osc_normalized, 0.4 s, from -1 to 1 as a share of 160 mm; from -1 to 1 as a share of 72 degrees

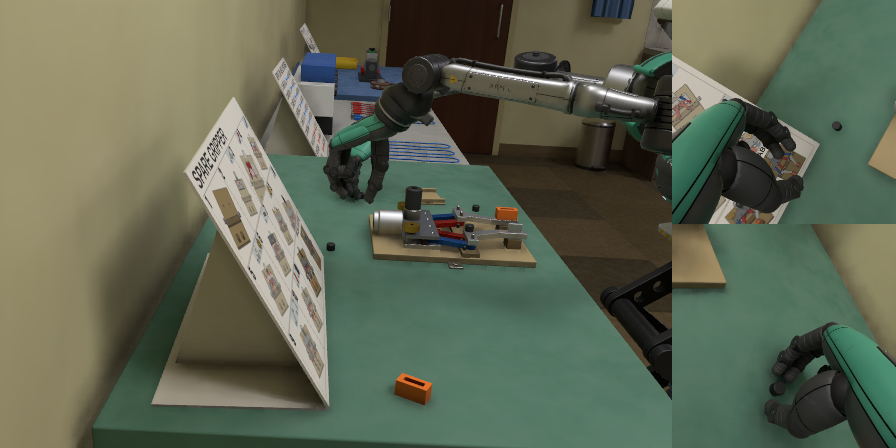R 673 -240 16, 0 0 -100, 77 64 0, 26, tips 15 26 124, 24 67 125, 6 67 125, -10 40 66, -21 39 60. L 700 145 135, 0 0 -100, -86 51 0, 25, tips 15 -27 124, 24 -67 125, 6 -67 125, -10 -40 66, -21 -39 60. Base. Camera 745 1142 446, -1 -94 -35, -100 -1 5

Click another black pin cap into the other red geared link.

[0.000, 0.000, 0.000, 0.000, 0.000, 0.000, 0.69, 0.000, 0.040, 0.000, 0.000, -0.037, 0.000, 0.000, -0.037, 0.000, 0.000, 0.000, 0.000, 0.000, 0.000, 0.000, 0.000, 0.000, 0.000, 0.000, 0.000, 0.000, 0.48, 0.000, 0.000, 0.000, 0.000, 0.000, 0.000, 0.000, 0.000, 0.000, 0.000, 0.000, 0.000, 0.000, 0.000, 0.000, 0.000, 0.000, 0.000]
